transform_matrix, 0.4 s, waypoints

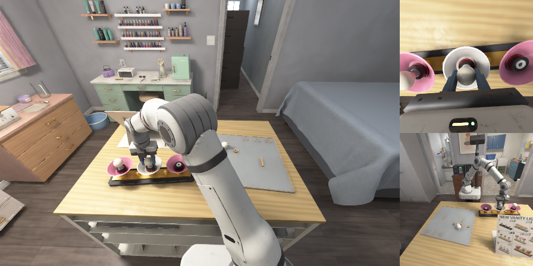R 476 419 945, 0 0 -100, 9 -100 0, 40. Base. Camera 9 153 1514, 78 2 -63, 3 -100 0
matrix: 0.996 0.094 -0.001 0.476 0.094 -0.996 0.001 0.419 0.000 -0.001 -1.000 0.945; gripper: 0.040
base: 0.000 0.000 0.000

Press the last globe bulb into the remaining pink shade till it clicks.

matrix: 0.996 0.093 -0.002 0.476 0.093 -0.996 -0.008 0.419 -0.002 0.007 -1.000 0.946; gripper: 0.054
